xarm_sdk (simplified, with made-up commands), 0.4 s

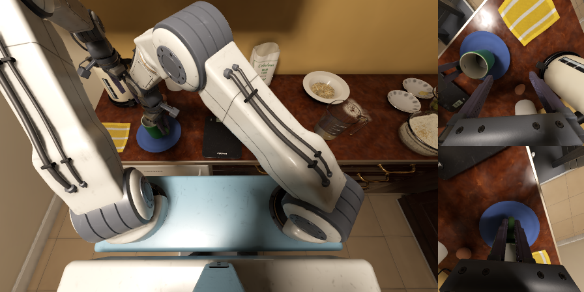R 608 215 94, 1 2 -100, -86 50 -1, 14. L 712 344 180, 0 0 -100, 56 83 0, 80. Camera 225 0 671, 47 0 -88, 0 -100 0
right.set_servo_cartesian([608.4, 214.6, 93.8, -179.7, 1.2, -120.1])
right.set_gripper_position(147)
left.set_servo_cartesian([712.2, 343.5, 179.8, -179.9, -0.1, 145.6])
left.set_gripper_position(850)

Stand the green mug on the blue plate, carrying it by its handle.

right.set_servo_cartesian([608.5, 214.2, 80.2, -179.7, 1.5, -120.1])
right.set_gripper_position(2)
left.set_servo_cartesian([712.1, 343.4, 179.8, -179.8, -0.1, 145.6])
